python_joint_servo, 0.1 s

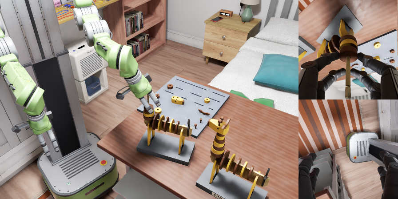R joints 2 -35 95 28 135 127 -47, 387 -194 93, -23 0 -97, -97 1 23, 126, tips 18 -74 147, 18 74 147, -18 74 147, -18 -74 147. L joints -15 23 53 28 20 -128 38, 625 175 218, 12 40 -91, -96 29 0, 33, tips 18 25 146, 18 -24 146, -18 -11 143, -18 11 143. Torso joints 802. Base. Camera 1234 -314 855, -62 48 -62, 63 78 -3
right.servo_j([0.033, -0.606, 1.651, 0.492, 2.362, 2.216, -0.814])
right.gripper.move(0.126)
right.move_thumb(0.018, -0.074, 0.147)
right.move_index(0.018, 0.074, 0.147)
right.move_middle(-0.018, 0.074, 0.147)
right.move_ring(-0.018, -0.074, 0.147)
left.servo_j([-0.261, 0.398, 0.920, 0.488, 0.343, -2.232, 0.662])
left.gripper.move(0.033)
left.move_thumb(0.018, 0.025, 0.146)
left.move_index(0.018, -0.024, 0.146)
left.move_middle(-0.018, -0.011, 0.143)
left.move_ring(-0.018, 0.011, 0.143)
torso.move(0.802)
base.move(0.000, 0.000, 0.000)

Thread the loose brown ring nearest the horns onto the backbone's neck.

right.move_ring(-0.018, -0.073, 0.147)
left.servo_j([-0.261, 0.395, 0.908, 0.492, 0.332, -2.211, 0.655])
left.gripper.move(0.034)
left.move_thumb(0.018, 0.026, 0.146)
left.move_index(0.018, -0.025, 0.146)
left.move_middle(-0.018, -0.013, 0.143)
left.move_ring(-0.018, 0.013, 0.143)
